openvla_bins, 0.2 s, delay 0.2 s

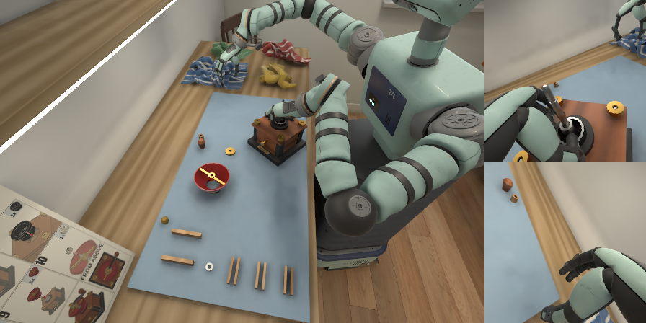R -54 -345 937, 0 65 76, -94 26 -23, 48, tips 13 9 105, 20 70 106, 5 70 105. L 117 -131 742, 0 28 96, 100 3 -1, 15, tips 14 -19 90, 14 -58 91, 5 -36 58. Camera 594, 0 -66 -76

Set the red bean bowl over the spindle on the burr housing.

128 128 128 128 128 128 153 128 128 128 128 128 128 128 128 128 128 116 114 128 128 128 46 128 128 128 128 128 128 128 128 128
